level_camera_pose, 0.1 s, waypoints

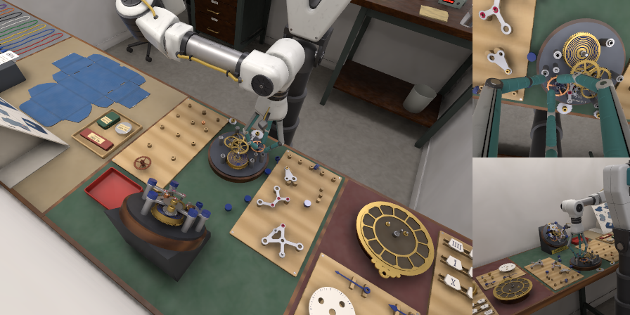R 126 603 513, 0 100 2, -63 -2 77, 22, tips 0 -18 199, 15 9 199, -15 9 199. Camera 1547, 6 79 61, 100 -8 0
R531651378500600502437498577022t500500500i500500500m500500500

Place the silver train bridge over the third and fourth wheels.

R536648363500600501449499586024t500499500i501500500m499500500
